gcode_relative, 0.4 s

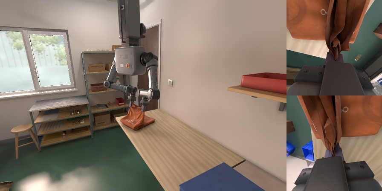R 65 -106 993, -26 0 -97, 97 0 -26, 11. L 65 110 993, -26 0 -97, -97 0 26, 11. Base. Camera -966 -1142 1587, 68 68 -27, 70 -71 -2

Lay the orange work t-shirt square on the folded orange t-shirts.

T1 G91 G1 X11.5 Y-0.1 Z-7.8 A0.1 B1.6 C0.0 S5.7
T2 G91 G1 X11.1 Y0.0 Z-7.8 A0.1 B1.6 C0.0 S5.8
